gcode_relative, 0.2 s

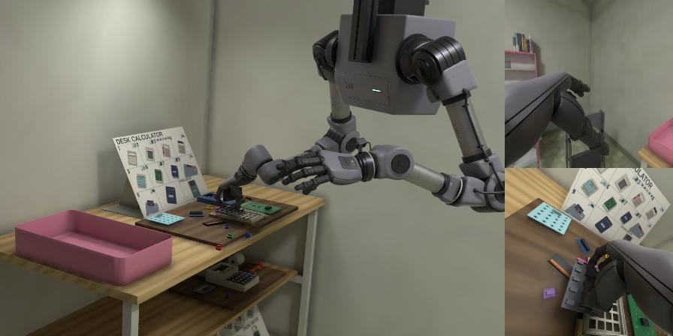R 249 -448 844, -1 0 -100, 35 -94 0, 9, tips 15 31 108, 22 64 109, 5 45 63, -12 42 56, -28 39 51. L 436 250 1125, 61 -53 -59, -79 -33 -52, 96, tips 15 12 123, 26 -105 124, 5 -106 125, -16 -106 122, -40 -102 103. Base. Camera 1141 1360 1433, -46 -86 -21, -89 46 7

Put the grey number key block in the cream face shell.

T1 G91 G1 X0.0 Y0.0 Z0.0 A0.0 B0.0 C0.0 S0.0
T1 M100 (index) 0.0 -1.3 -0.5
T1 M100 (ring) -0.1 1.0 -0.9
T1 M100 (little) -0.4 1.6 -1.1
M100 (base) -43.8 -18.3 1.4
